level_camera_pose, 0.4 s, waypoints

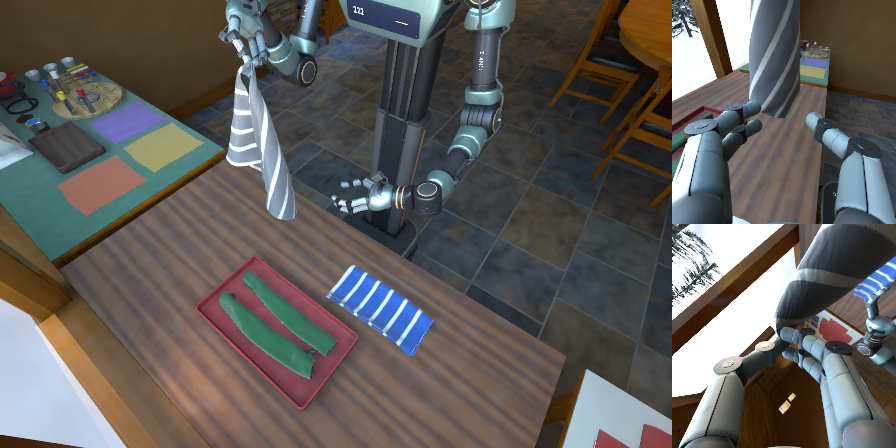R -184 344 711, 17 40 -90, 53 73 43, 0, tips 0 -5 143, 12 4 144, -12 5 145. L 16 674 642, -91 25 33, 35 0 94, 49, tips 0 34 146, 12 -33 147, -12 -32 147. Base. Camera 1724, 0 78 62, 100 0 0
R454586428517540410553573543000t500500500i500500500m500500500 L504668411409525533535500594049t500500500i500500500m500500500 B500500500

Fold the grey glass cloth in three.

R454604428t500515491i500489494m500488494 L504668411409525533535500594050
